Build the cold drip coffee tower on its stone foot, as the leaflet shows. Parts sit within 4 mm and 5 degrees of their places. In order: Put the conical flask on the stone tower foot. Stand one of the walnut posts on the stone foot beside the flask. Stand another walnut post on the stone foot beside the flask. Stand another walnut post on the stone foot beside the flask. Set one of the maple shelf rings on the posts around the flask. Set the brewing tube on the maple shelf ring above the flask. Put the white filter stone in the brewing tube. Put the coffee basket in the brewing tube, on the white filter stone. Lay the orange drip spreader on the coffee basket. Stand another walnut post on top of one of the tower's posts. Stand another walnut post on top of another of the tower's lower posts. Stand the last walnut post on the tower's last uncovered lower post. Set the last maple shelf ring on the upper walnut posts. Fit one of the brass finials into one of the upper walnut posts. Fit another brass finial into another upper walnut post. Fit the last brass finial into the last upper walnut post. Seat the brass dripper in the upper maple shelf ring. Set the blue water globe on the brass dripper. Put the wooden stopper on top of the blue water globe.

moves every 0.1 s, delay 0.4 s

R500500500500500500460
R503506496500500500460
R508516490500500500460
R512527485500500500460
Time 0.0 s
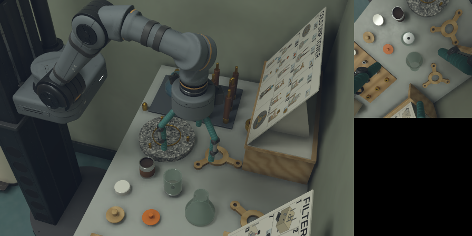C546 R509704426500600500531500595128e456628450

R514535482500500500460
R513541483500500500460
R511545486500500499461
R508543490
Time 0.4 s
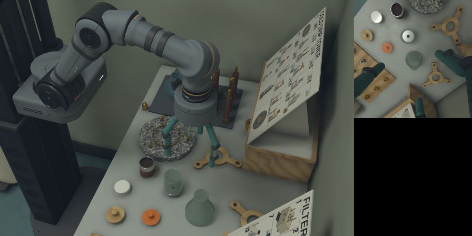C546 R513712421499600500531500595103e460631448

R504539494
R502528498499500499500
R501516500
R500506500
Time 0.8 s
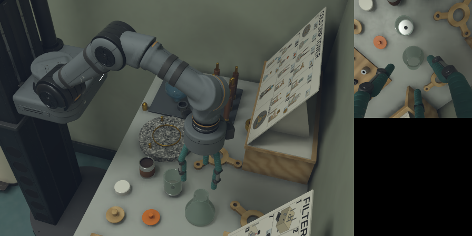C546 R517729416499600501531500595071e467639442

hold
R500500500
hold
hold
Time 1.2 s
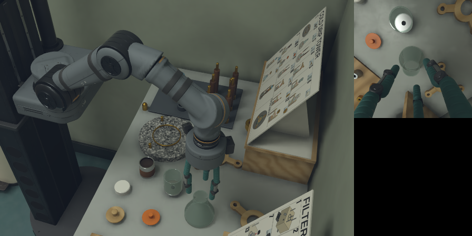C546 R517737416500600500531500595060e469642441

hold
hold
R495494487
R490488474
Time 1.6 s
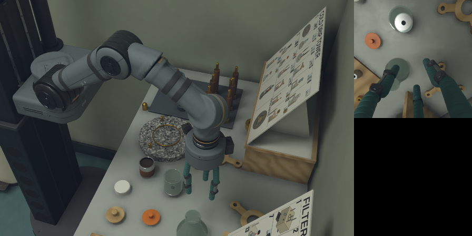C546 R517737416500600500531500595060e468642441

R486486462
R485490458
R488502466
R492513478
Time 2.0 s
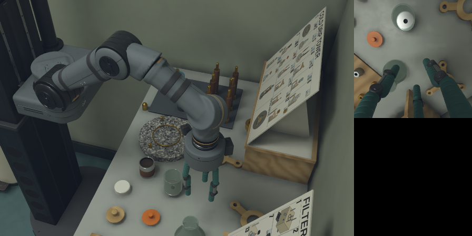C546 R515735411500600500531500595060e467642439

R496514489
R499509497
R500504500
hold
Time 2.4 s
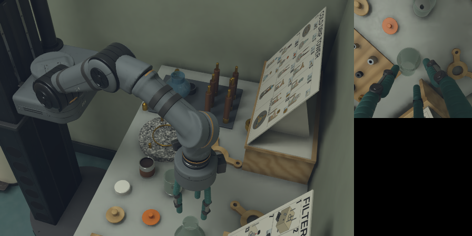C546 R510735396500600501531500595060e465645431

hold
R499507498
R498515496
R498520496e500511494
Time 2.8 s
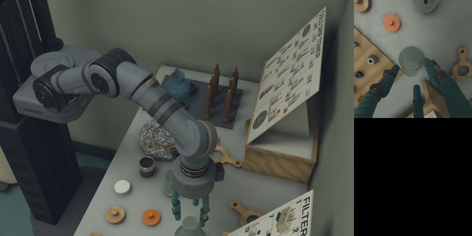C546 R510737395500600500531500595060e465646430

R499521497e499511495
R499518499
R500513500
R500507500
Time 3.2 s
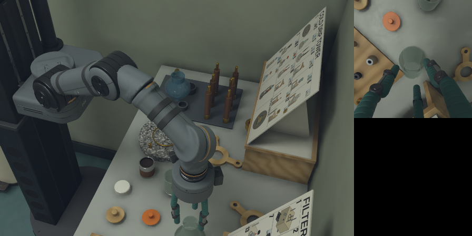C546 R509743394500600500531500595060e465649428

R500502500
hold
hold
R500500500500500500478
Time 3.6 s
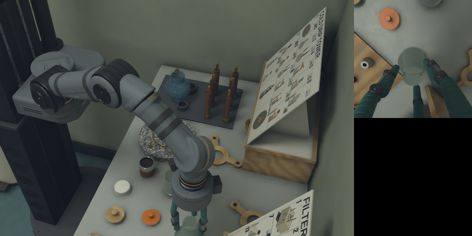C546 R509749394500600500531500595060e466652427

hold
hold
hold
hold
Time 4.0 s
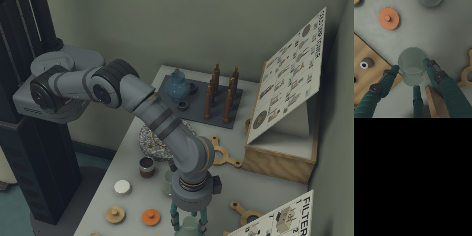C546 R509749394500600500531500595056e466652427

hold
R500500500500500500493
R500500500500500500504
R500492500
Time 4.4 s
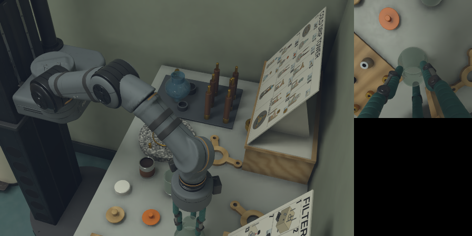C546 R509749394500600500531500595043e466652427

R500477502
R499465510
R497459524
R495462537
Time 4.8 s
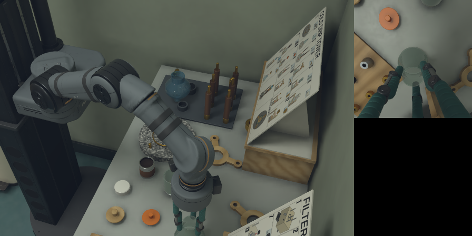C546 R509748394500600500531500595042e466651427

R492470546
R491479551
R490485553
R490491555
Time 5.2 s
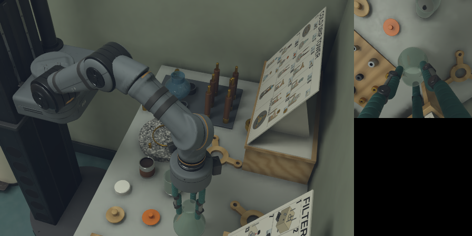C546 R508732403501600499531500595042e461640435

R490495556
R489498556e486489524
R489501556
R488503555
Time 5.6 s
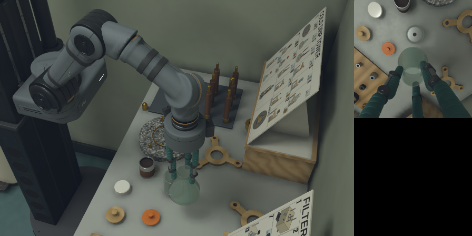C546 R504725425501600499531501595042e453629448

R489505555
R489508555
R488510555
R488511554
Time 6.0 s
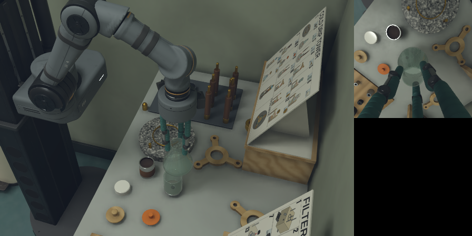C546 R499725452500600499531501595042e447624459

R489513553
R491516546
R492519535
R495517522
